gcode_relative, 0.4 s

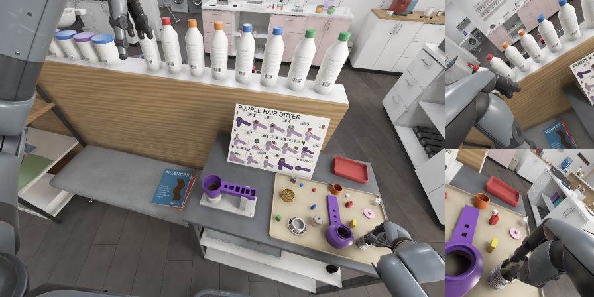R 375 -496 935, 8 -1 -100, 81 -58 7, 0, tips 16 38 124, 24 53 125, 6 44 65, -13 41 57. L 562 250 1471, 0 0 -100, -100 0 0, 96, tips 17 13 122, 29 -106 123, 6 -107 125, -18 -107 121. Base. Camera 128 8 1624, 66 7 -75, 10 -99 0

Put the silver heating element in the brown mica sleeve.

T1 G91 G1 X0.4 Y1.0 Z18.7 A0.0 B0.0 C0.0 S0.6
T1 M100 (ring) -0.2 2.0 -0.8
